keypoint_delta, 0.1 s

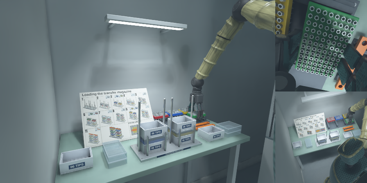R 427 362 1060, 1 100 0, 41 0 -91, 73. Base. Camera 423, 0 18 98, 100 0 0

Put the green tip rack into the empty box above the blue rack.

R500473500505500488495500510 B500500500
